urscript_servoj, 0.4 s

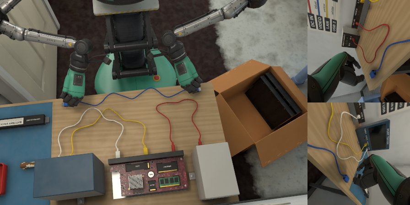R joints 81 61 -92 133 22 -98 57, 451 -252 64, 9 -58 -81, 100 7 5, 12, tips 16 28 124, 15 66 125, 6 44 74, -10 40 66, -21 39 60. L joints 102 53 -115 132 29 -96 70, 452 230 63, 10 59 -80, -99 7 -7, 11, tips 15 -28 125, 15 -66 125, 6 -43 74, -10 -40 66, -22 -40 59. Torso joints 227. Base. Camera 883 12 1004, -37 5 -93, 13 99 0
servoj([1.4102, 1.0629, -1.6075, 2.3263, 0.3769, -1.7125, 0.9993]) # right
rq_move(223) # right
set_thumb([0.016, 0.028, 0.124]) # right
set_index([0.015, 0.066, 0.125]) # right
set_middle([0.006, 0.044, 0.074]) # right
set_ring([-0.010, 0.040, 0.066]) # right
set_little([-0.021, 0.039, 0.060]) # right
servoj([1.7885, 0.9252, -2.0004, 2.3060, 0.5073, -1.6837, 1.2203]) # left
rq_move(225) # left
set_thumb([0.015, -0.028, 0.125]) # left
set_index([0.015, -0.066, 0.125]) # left
set_middle([0.006, -0.043, 0.074]) # left
set_ring([-0.010, -0.040, 0.066]) # left
set_little([-0.022, -0.040, 0.059]) # left
set_torso([0.227])
set_base([0.000, 0.000, 0.0000])

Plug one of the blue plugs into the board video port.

servoj([1.3859, 1.0771, -1.6192, 2.3221, 0.3621, -1.7551, 1.0523]) # right
set_thumb([0.015, 0.028, 0.124]) # right
set_index([0.015, 0.065, 0.125]) # right
set_ring([-0.010, 0.041, 0.066]) # right
servoj([1.7732, 0.8878, -2.0127, 2.2889, 0.5359, -1.7384, 1.2933]) # left
set_base([0.000, 0.000, -0.0001])
